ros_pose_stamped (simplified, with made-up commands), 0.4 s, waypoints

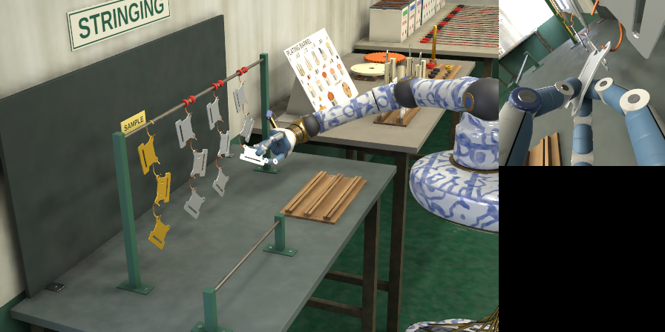R 658 88 123, 24 97 -6, 44 -16 -88, 0, tips 0 -8 147, 6 5 146, -6 5 146. Base. Camera -129 1777 855, 40 -83 -38, -91 -42 -4
pose: {position: {x: 0.6579, y: 0.0876, z: 0.1227}, orientation: {x: -0.721, y: -0.085, z: -0.245, w: 0.642}}
gripper: {position: 0.0000}
thumb: {thumb_x: 0.0000, thumb_y: -0.0083, thumb_z: 0.1470}
index: {index_x: 0.0055, index_y: 0.0048, index_z: 0.1464}
middle: {middle_x: -0.0058, middle_y: 0.0049, middle_z: 0.1463}
base: {forward: 0.0000, left: 0.0000, turn_left: 0.000}

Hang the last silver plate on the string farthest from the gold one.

pose: {position: {x: 0.6645, y: 0.0841, z: 0.1123}, orientation: {x: -0.729, y: -0.140, z: -0.313, w: 0.593}}
gripper: {position: 0.0024}
thumb: {thumb_x: -0.0010, thumb_y: 0.0066, thumb_z: 0.1390}
index: {index_x: -0.0093, index_y: -0.0056, index_z: 0.1360}
middle: {middle_x: 0.0091, middle_y: -0.0059, middle_z: 0.1356}
base: {forward: 0.0000, left: -0.0001, turn_left: 0.000}
